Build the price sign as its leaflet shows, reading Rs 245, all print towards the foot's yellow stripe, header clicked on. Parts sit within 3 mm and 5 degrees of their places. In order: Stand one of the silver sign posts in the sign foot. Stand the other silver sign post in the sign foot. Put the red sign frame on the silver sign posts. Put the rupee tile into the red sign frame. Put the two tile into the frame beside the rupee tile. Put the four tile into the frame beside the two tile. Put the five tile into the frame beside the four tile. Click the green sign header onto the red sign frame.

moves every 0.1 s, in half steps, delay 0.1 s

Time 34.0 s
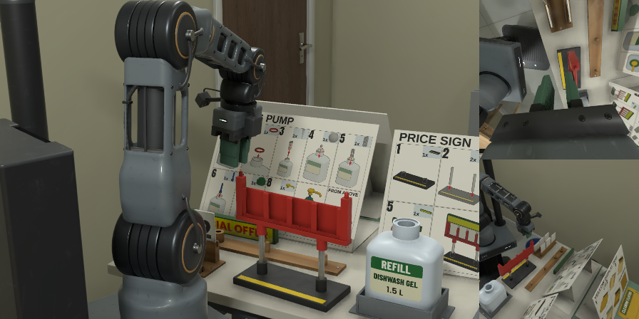C517 R489606585488599507557501582022e466533506

R434564529507496512500
R447582523507496512500
R464592518507498512500
R475596513509498511500
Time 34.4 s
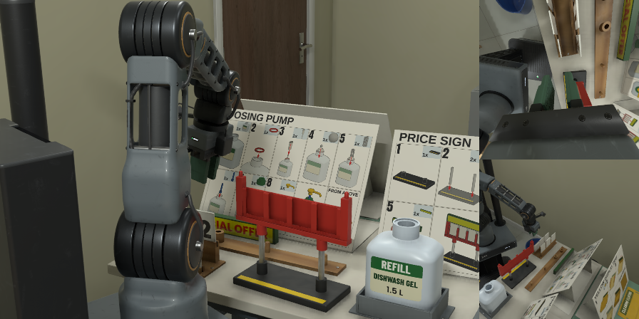C517 R474619592481598511554501584022e466534511

R482594510508498509500
R486588508505498507500
R492568506503498503500
R496546502
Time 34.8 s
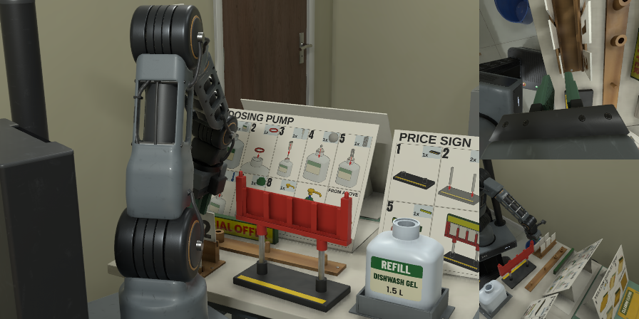C517 R469640594474595515552501585022e469537525

R498524501
hold
R500502500
hold
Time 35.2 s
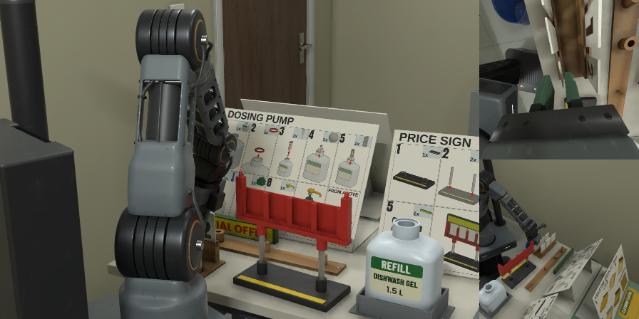C517 R469645595474595516552500585022e469538527

hold
hold
R496516502
R491532504
R492534506
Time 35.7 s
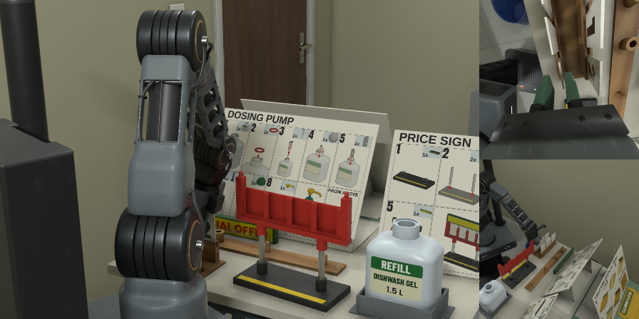C517 R468647595474595516552500585022e469538528

R493526503500500500478
R496514502
R498506501
hold
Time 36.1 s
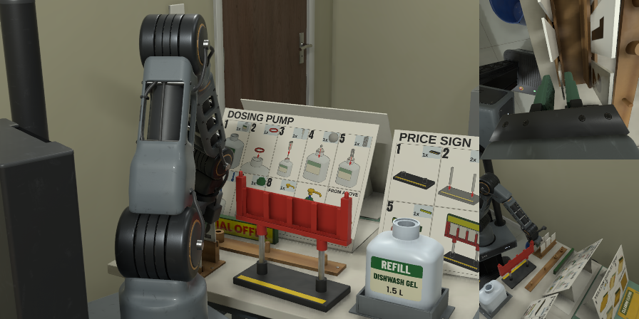C517 R467652596474595516552500585012e470540532

hold
R500500500
hold
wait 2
R500480500
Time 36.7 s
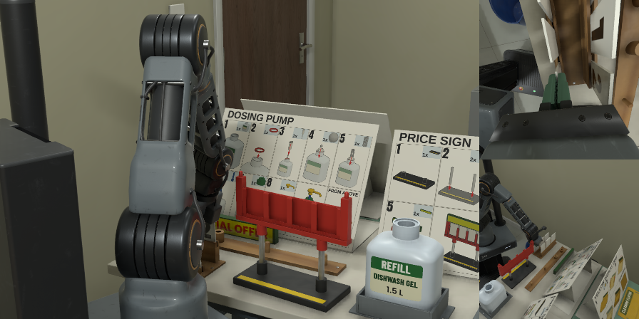C517 R467652596474595516552500585002e470540533

R502458499
R501434497
R500416500
R501404502498502501500
